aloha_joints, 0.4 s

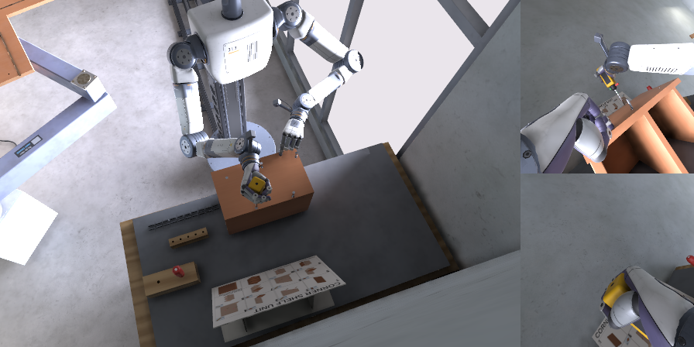R joints 40 16 -24 103 -36 -56 132, 721 -205 415, 94 32 8, 31 -93 18, 0, tips 24 50 101, 19 49 118, 6 30 85, -8 26 86, -23 38 100. L joints 46 41 -70 122 -16 -27 76, 515 -36 225, 50 -61 -61, -46 41 -79, 0, tips 21 -44 80, 17 -47 124, 6 -44 74, -10 -40 66, -23 -38 59. Torso joints 772. Base. Camera 1053 -410 1412, -38 20 -90, 46 89 0
[0.808, 0.717, -1.215, 2.125, -0.275, -0.467, 1.328, 0.00, 0.021, -0.044, 0.080, 0.017, -0.047, 0.124, 0.006, -0.044, 0.074, -0.010, -0.040, 0.066, -0.023, -0.038, 0.059, 0.691, 0.276, -0.417, 1.792, -0.628, -0.978, 2.298, 0.00, 0.024, 0.050, 0.101, 0.019, 0.049, 0.118, 0.006, 0.030, 0.085, -0.008, 0.026, 0.086, -0.023, 0.038, 0.100, 0.772, 0.000, 0.000, 0.000]

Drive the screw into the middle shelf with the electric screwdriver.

[0.804, 0.713, -1.221, 2.111, -0.275, -0.462, 1.327, 0.00, 0.021, -0.045, 0.080, 0.017, -0.041, 0.122, 0.006, -0.044, 0.074, -0.010, -0.041, 0.067, -0.022, -0.039, 0.060, 0.756, 0.250, -0.418, 1.790, -0.631, -1.056, 2.258, 0.00, 0.026, 0.077, 0.079, 0.020, 0.035, 0.111, 0.006, 0.029, 0.076, -0.007, 0.020, 0.073, -0.019, 0.034, 0.097, 0.772, 0.000, 0.000, 0.000]
